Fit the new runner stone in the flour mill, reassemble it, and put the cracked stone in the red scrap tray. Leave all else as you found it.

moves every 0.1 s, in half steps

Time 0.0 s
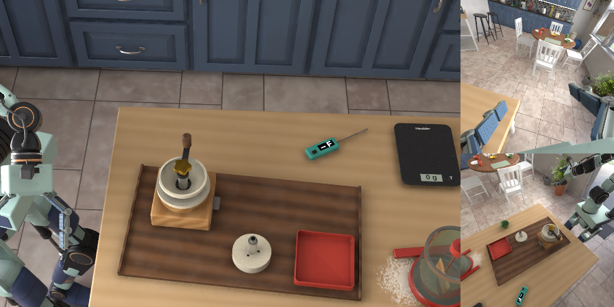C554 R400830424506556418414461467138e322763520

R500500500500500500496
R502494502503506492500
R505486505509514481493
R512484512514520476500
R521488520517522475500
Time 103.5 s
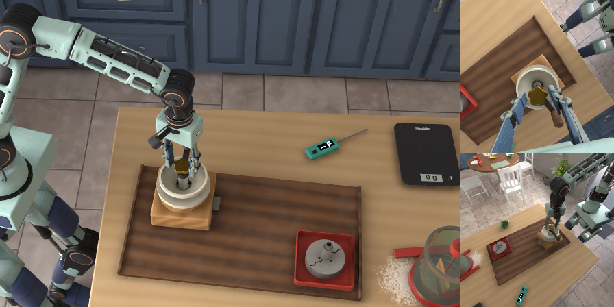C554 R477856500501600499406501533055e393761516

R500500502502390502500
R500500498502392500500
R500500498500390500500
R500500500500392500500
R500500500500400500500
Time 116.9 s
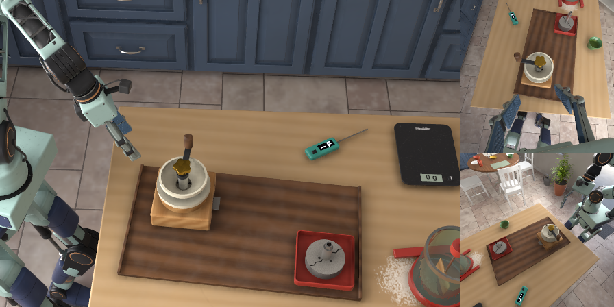C554 R445836502540592498531484406085e361782570

hold
hold
hold
hold
hold
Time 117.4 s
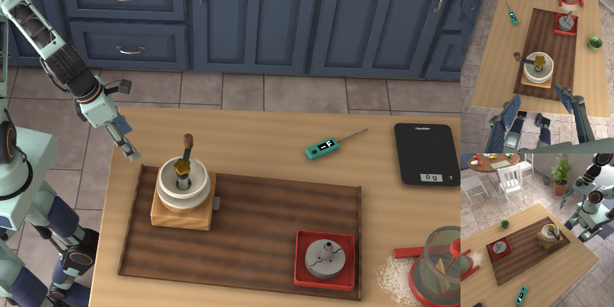C554 R445836502540592498531485406085e361782570

hold
hold
hold
hold
hold
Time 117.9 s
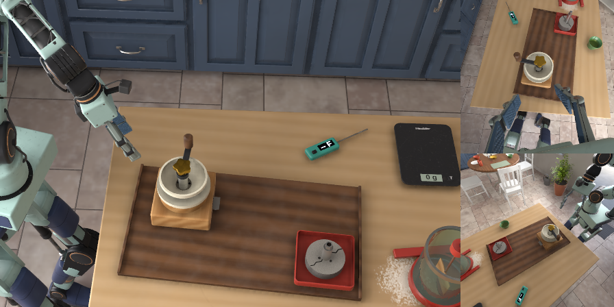C554 R445836502539592498531485406085e361782570

done
